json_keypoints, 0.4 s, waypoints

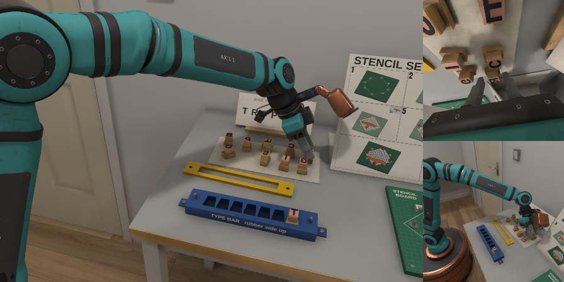R 841 208 40, 45 -25 -85, 49 87 0, 41. Camera 369 -419 542, 26 80 -54, 96 -29 2
{"arm": {"points": [786.0, 238.3, 142.5, 825.9, 181.4, 40.1, 855.4, 234.4, 40.1]}}

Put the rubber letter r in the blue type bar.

{"arm": {"points": [786.7, 238.3, 141.1, 836.2, 198.5, 38.7, 846.5, 217.1, 38.7]}}
